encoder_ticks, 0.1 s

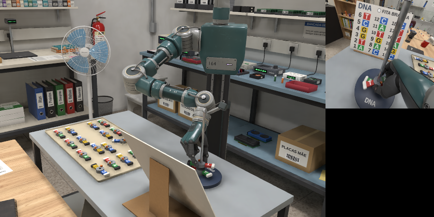R joints 63 29 -89 104 20 -82 128, 573 2 911, 26 33 -91, 79 -62 0, 13, tips 15 28 124, 15 66 125, 7 45 62, -10 43 56, -22 41 50. Torso joints 763. Base. Camera 1581 106 1457, -92 -22 -33, -24 97 2
2768,2375,1032,3229,2275,1111,3507,13,15,28,124,15,66,125,7,45,62,-10,43,56,-22,41,50,763,0,0,2048

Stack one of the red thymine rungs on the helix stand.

2760,2374,1030,3221,2266,1119,3510,0,17,41,121,17,52,121,7,45,62,-10,43,55,-22,41,50,763,0,0,2048
